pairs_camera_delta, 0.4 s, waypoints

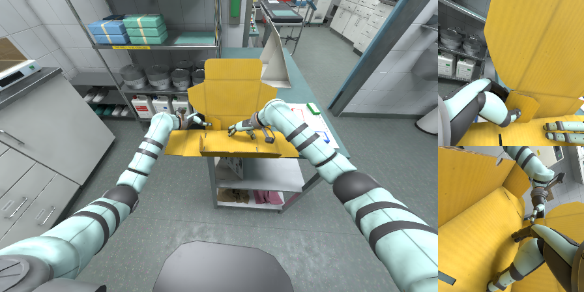R 97 -43 638, 6 40 91, -97 -18 14, 81, tips 13 -11 103, 18 91 104, 3 89 105. L -39 -103 655, 92 30 23, -1 63 -78, 3, tips 13 -30 102, 18 -44 104, 3 -45 104. Base. Camera 1344, -2 -62 -78

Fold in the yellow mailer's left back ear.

R: position x=+2 y=+8 z=+10 rotation rx=-0.4 ry=-0.2 rz=+0.0 grip=-7 thumb thumb_x=+5 thumb_y=+10 thumb_z=+2 index index_x=+0 index_y=+2 index_z=-2 middle middle_x=+2 middle_y=-7 middle_z=+1 | L: position x=-8 y=+3 z=-1 rotation rx=-0.1 ry=+0.0 rz=+0.0 grip=+3 thumb thumb_x=+0 thumb_y=+1 thumb_z=+0 index index_x=+0 index_y=-2 index_z=-1 middle middle_x=+0 middle_y=-2 middle_z=-1 | base forward=+0 left=+0 turn_left=+0.0
